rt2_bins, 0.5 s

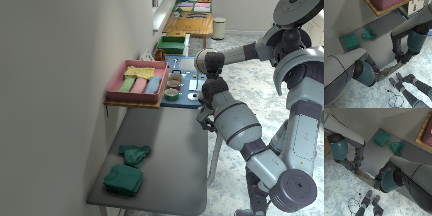R 367 118 1108, -57 20 -80, 82 19 -54, 0, tips 23 51 154, 31 66 156, 7 62 154. L 365 236 1108, -57 -21 -79, -82 17 55, 0, tips 17 -54 151, 27 -68 155, 5 -67 154. Base. Camera 456 1285 1892, 13 -82 -56, -99 -15 -1

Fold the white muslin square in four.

0 124 128 120 128 130 128 255 128 128 128 128 128 128 128 128 128 123 128 121 128 130 128 255 128 128 128 128 128 128 128 128 128 128 128 128
